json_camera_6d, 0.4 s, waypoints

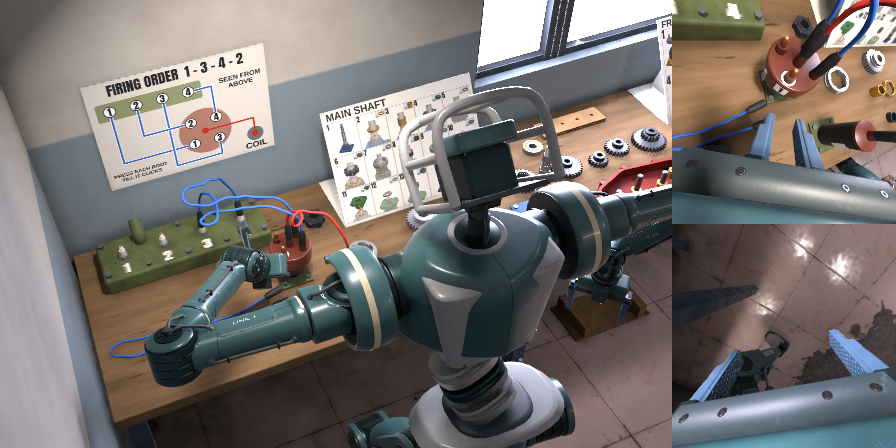R 621 206 1915, 3 71 70, 92 25 -30, 110. L -134 106 1780, 26 14 96, 96 -12 -24, 24. Base. Camera 2211, -3 -71 -70
{"right": {"position": [0.621, 0.206, 1.915], "rotation": [0.390, -0.657, 0.645, 0.920, 0.252, -0.300], "gripper": 0.110}, "left": {"position": [-0.134, 0.106, 1.780], "rotation": [-0.084, -0.983, 0.166, 0.962, -0.123, -0.244], "gripper": 0.024}, "base": [0.000, 0.000, 0.000]}

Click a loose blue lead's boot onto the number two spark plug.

{"right": {"position": [0.621, 0.206, 1.915], "rotation": [0.390, -0.657, 0.645, 0.920, 0.251, -0.300], "gripper": 0.110}, "left": {"position": [-0.160, 0.133, 1.763], "rotation": [-0.427, -0.799, 0.422, 0.860, -0.503, -0.082], "gripper": 0.025}, "base": [0.000, 0.000, 0.000]}
